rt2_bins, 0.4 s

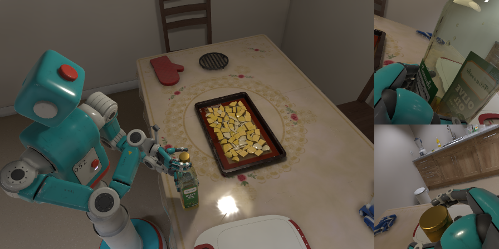R 357 157 1043, 75 62 -21, 64 -77 0, 46, tips 10 2 82, 15 58 83, 4 59 82, -7 28 39, -15 27 35. L 346 150 876, 74 -63 -23, -64 -77 1, 58, tips 10 0 83, 14 -69 81, 3 -67 83, -8 -68 81, -19 -68 68. Camera 636 -228 1681, -39 57 -72, 86 51 -7

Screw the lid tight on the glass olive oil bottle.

0 128 129 128 128 128 133 68 128 128 128 128 127 128 128 128 128 128 128 130 128 128 129 128 128 128 128 128 128 82 128 128 128 128 128 128 128 128 128 128 128 128 128 128 128
